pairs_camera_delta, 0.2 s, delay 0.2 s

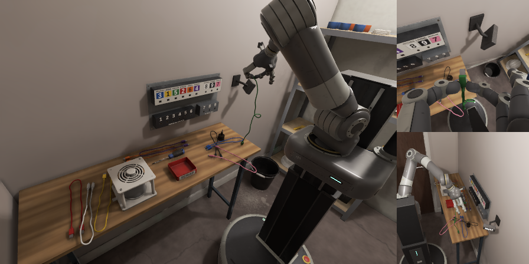R 299 -298 1038, -20 40 89, 97 -6 24, 9, tips 0 -17 157, 30 104 172, 0 16 161, -30 104 172. Base. Camera 1562, 7 -83 -55

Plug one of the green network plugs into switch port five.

position x=-20 y=-72 z=-63 rotation rx=-1.7 ry=-4.7 rz=+1.3 grip=-9 thumb thumb_x=+0 thumb_y=+15 thumb_z=-8 index index_x=+0 index_y=-3 index_z=+2 middle middle_x=+0 middle_y=-29 middle_z=-20 ring ring_x=+0 ring_y=-2 ring_z=+1 | base forward=+0 left=+0 turn_left=+0.0
